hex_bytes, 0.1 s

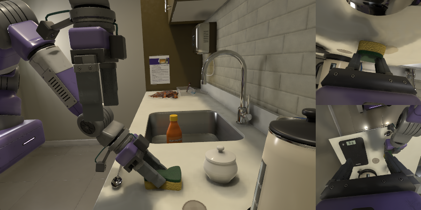R -99 72 331, 0 100 0, 1 0 100, 94. L -9 297 460, 70 71 -7, 10 -1 99, 41. Camera 322, -1 22 97, 100 5 0

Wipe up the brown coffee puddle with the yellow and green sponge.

80080080080080080000083D88F7BA80081180B97F
